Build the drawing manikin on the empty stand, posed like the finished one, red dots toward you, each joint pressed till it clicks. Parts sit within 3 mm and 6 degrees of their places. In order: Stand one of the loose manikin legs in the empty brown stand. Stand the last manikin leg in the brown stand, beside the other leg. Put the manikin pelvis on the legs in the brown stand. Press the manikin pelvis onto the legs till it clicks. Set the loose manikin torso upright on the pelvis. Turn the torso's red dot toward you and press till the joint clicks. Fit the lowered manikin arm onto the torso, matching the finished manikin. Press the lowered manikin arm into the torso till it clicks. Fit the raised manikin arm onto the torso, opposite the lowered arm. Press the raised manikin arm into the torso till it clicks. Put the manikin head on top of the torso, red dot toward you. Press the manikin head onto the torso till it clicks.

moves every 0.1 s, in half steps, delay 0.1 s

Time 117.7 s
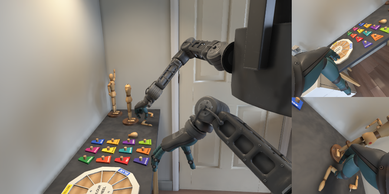C517 R488619536510596528411496545015t515525624i515566625m506543574r490540566e567516545 L518599382500600503599500484096t515512623i521394624m504394625r487393622e582576297

Rt500502500i500498500m500500501r500501500
R501508502t500499501i500503501r500500501
R502518506i499505501
R503526507
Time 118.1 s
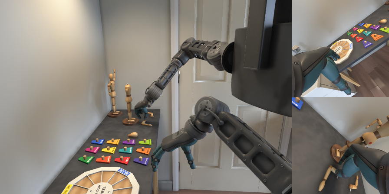C517 R488620536510596528411496545011t515528624i516565626m506543574r490540566e567516545 L518599382500600503599500484096t515512623i521394624m504394625r487393622e582576297

R504528509
R505528509
R503528507
R502524506
